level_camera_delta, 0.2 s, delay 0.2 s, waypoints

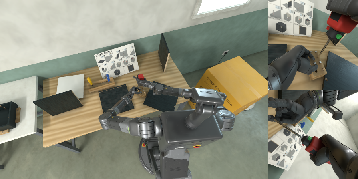R 27 1029 749, -32 3 95, -95 1 -32, 0, tips 15 35 120, 21 52 123, 5 44 119, -12 49 121, -28 103 103. L 38 1211 705, 78 57 25, 30 0 -95, 9, tips 15 -30 125, 15 -63 126, 7 -44 74, -10 -40 66, -21 -39 60. Base. Camera 2033, -1 86 51, 100 2 0

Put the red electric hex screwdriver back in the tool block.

R550457512499512500500t504531487i499475487m500500500r500498499l499499500 L492496498500499501501i500499500m500500500r500499500l501500499 B500500500
